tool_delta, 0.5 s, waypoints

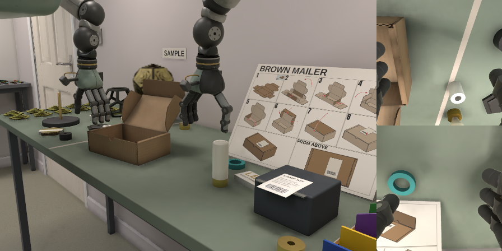R 49 201 881, 0 99 13, -79 -8 61, 91, tips 0 -55 144, 23 54 146, 0 54 147, -23 53 146. L -322 215 1071, -5 100 6, -76 -8 65, 116, tips 0 68 145, 23 -66 147, 0 -66 147, -23 -66 147. Base. Camera 322, 0 23 97, 100 0 0

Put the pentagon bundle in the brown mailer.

R494428526510512502501t500500500i500500500m500500500r500500500 L512635520505500497501t500501500i500500500m500500500r500500500 B500500500
